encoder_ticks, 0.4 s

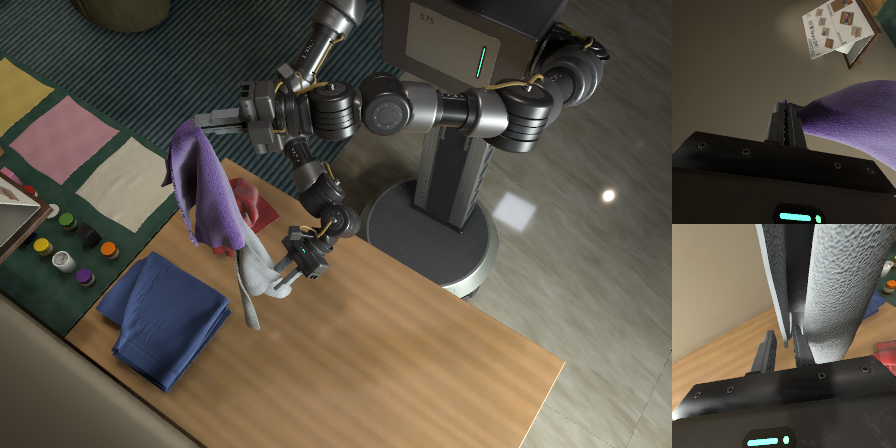R joints 60 10 -80 77 -3 -89 -85, 716 -96 1102, 79 -35 -50, -40 -91 0, 23. L joints 120 1 -93 57 -18 5 13, 710 -169 1652, 57 -81 -9, 13 19 -97, 3. Torso joints 933. Base. Camera 1091 356 2482, -37 -27 -89, -54 84 -3
2733,2158,1141,2929,2013,1040,1075,23,3412,2056,985,2691,1842,2108,2200,3,933,0,0,2048

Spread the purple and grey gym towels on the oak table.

2733,2158,1142,2930,2012,1039,1075,0,3412,2057,985,2692,1841,2108,2200,0,933,0,0,2048
